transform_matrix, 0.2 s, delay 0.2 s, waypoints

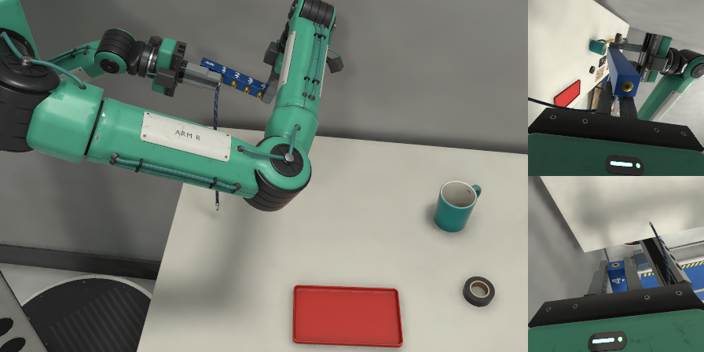R 577 -179 269, -34 23 -91, -70 -71 8, 25. L 479 -122 314, 67 -69 -27, 25 -14 96, 12. Camera -45 -996 1214, 38 52 -77, 79 -61 -1
right matrix: 0.632 -0.698 -0.337 0.577 -0.664 -0.712 0.227 -0.179 -0.398 0.080 -0.914 0.269; gripper: 0.025
left matrix: 0.699 0.245 0.671 0.479 0.711 -0.139 -0.689 -0.122 -0.076 0.959 -0.272 0.314; gripper: 0.012

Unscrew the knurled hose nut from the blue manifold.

right matrix: 0.629 -0.694 -0.349 0.575 -0.659 -0.715 0.235 -0.177 -0.413 0.082 -0.907 0.270; gripper: 0.000
left matrix: 0.694 -0.187 0.695 0.481 0.717 0.273 -0.642 -0.125 -0.070 0.944 0.324 0.309; gripper: 0.000
